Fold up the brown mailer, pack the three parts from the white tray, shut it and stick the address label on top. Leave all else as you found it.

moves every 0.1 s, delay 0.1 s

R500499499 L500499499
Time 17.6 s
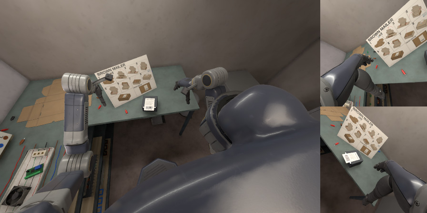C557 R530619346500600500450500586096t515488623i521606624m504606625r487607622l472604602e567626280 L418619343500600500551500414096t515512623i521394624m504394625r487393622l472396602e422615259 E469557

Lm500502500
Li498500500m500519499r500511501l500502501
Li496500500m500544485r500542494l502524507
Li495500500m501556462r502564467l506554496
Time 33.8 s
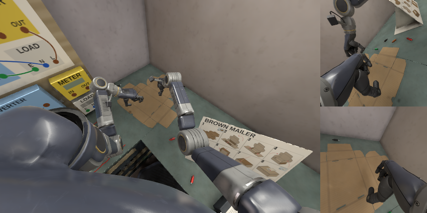C555 R498641380476597497491500600030t516516607i516579608m506544574r490540566l478539559e530604280 L461640351515599504404516475030t516484607i516421607m506456574r490460566l478461560e443630282 E520555

R501516498e500519501 L500517498e499520502
R500511498e500516502 L500511498e499518504
L501504499e499509503
hold
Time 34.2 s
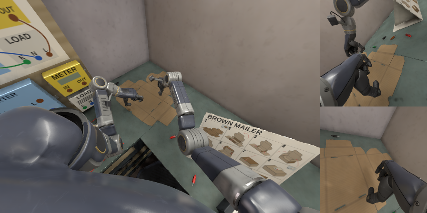C555 R498639380476597497491500600030t516516607i516579608m506544574r490540566l478539559e530604280 L461639351515599504405516475030t516484607i516421607m506456574r490460566l478461560e443630282 E520555

hold
hold
hold
R498522500500498500500t499496504i499504506 L495517494t500497499i500504500
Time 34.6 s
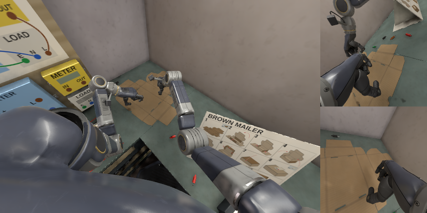C555 R498639380476597497491500600030t516516607i516579608m506544574r490540566l478539559e530603280 L461638351515599504404516475030t516484607i516421607m506456574r490460566l478461560e443630283 E520555

R495544501500497500500t500492512i499511517 L489534489t501489499i501512500
R495550501500498500500t498488516i500508516 L488538488
R497543500501499501500t500491513 L490535490t501493500i500503500
R499529499t500495506i500502503 L494533494t501496498i501503498m500500499r500500499l501500499
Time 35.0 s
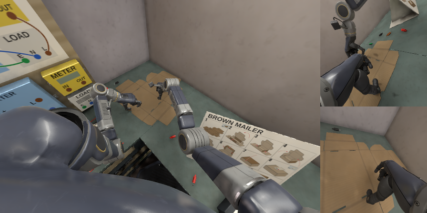C555 R496654381476597496487501599043t515508618i515589623m506544574r490540566l478539559e531603281 L457650348516599504405516475018t516476606i517431608m506456574r490460566l478461560e445631276 E520555

R501517498t502499501i500503501 L498528496t500504500i500503500m500500501r500501500l501500500
R501510498t502499500 L500516498t500499500r500501500
R500508498 Lt500499501i500503501m500500501r500500501
R500508497
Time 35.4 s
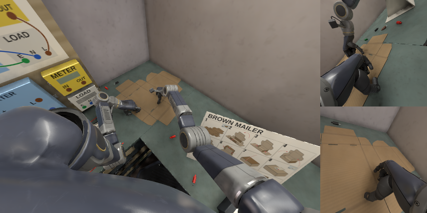C555 R495663381475597497487499599049t516503624i515590626m506544574r490540566l478539559e532602282 L455662347515599504405516475015t517476606i517434607m506457574r490460566l479461560e447632273 E520555

Rt499500501 Lt500497500i500501500
Lt501493497i502508497m500500498r500500498l500500498
R500508496i499503500 Lt500498500i500501500m500500499r500500499l500500499
Rt498501500 Lt500497499i500504499m500500499
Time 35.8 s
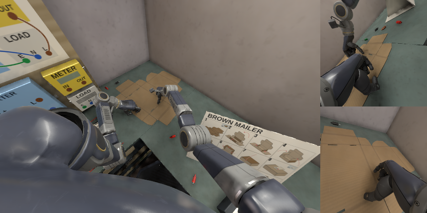C555 R495663382475597498487499599050t516501625i515589626m506544574r490540566l478539559e532601283 L455662347515599504404516475009t517471606i518436607m506457574r490460566l479461560e447632274 E520555

Lt500502502i499496502m500500501r500500501l500500501
Rt499500500i500502500 Lt500502501
R501508496499499499500t499504500i500496500m500500499r500500499l501500499 L501499499
Rt500509501i501491500m500500497r500500497l501500497
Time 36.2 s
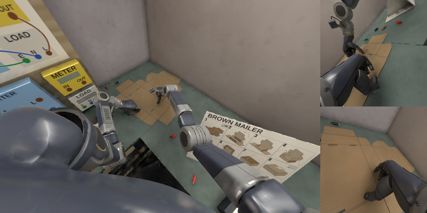C555 R495663382475597498487499599051t516501625i515589626m506544574r490540566l478539559e532601283 L455662347515599504404516475009t517470607i518436608m506457574r490460566l479461559e447632274 E520555

Rt499510500
R500508495i500493500m500500497r500500497
Rt499508500i500495500m500500497r500500497l501500498
R500510495t499507501i500496501r500500498l500500498 L500505500
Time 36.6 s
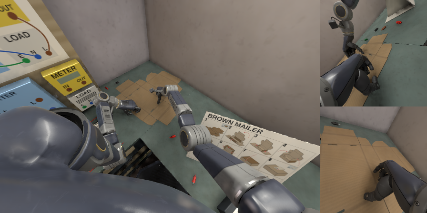C555 R495663382476597498487499599050t516501624i515588625m506544570r490540562l479539556e532601283 L455662347515599504404516475010t517471607i518435608m506457574r490460566l478461560e447632273 E520555

R500514495t499503501i500501501m500500501r500500501l500500501 L500514502
R500516495t499499500i500506500m500500504r500501504 L501516502
Rt499498500i500509499m500500505l500499503 L501510502
Ri500512499r500501503l500500502 L501505502
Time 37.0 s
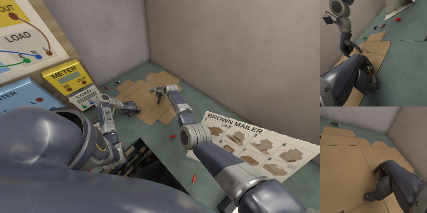C555 R495663383475597499487498599051t516499624i516586626m506544573r490540565l479539557e532600285 L456667348515599504405516475010t517471606i518435608m506457574r490460566l478461560e447632274 E520555

Rt498498500i499513499l500500502 L501502503
Ri499507499r500500501 L503501504
Ri499500500 L504501504
Rt497499500i500499500 L504499504503501498500
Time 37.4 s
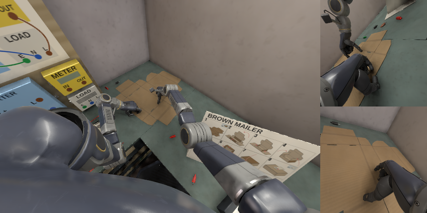C555 R496663383475597498487499599058t516498624i515598625m506544574r490541566l479539559e532599285 L456667349515599504404515475010t519471606i518435608m506457574r490460566l478461560e447632274 E520555

L504496504506501495500
Ri501498500 L504494504510500492500t496498500
Ri501497500 L504492504513500490500
L505491503514500489500t494496498
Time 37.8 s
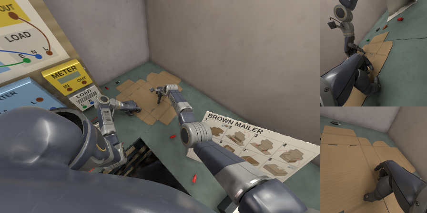C555 R496663383476597497487500599058t515498625i514598625m506544574r490541566l479539559e533599285 L457666350523596514406526477014t521475609i518435608m506457574r490460566l478461560e448633273 E520555

Rt497498500 L504490503515500489500t493494496
Ri501497501 L505490504512500491500t492492495
L506490506506501495500t492490494
Rt498497499 L507489507t491490495
